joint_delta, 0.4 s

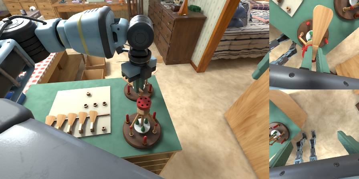R joints 126 41 -91 89 -73 103 -129, 491 -235 407, 0 0 -100, 0 -100 0, 110. L joints 111 36 -90 106 97 -93 129, 442 144 278, 0 0 -100, 85 -52 0, 11. Torso joints 491. Base. Camera 124 30 616, 65 26 -71, 38 -93 0

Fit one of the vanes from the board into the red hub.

L494503498503493506502489 B500500500
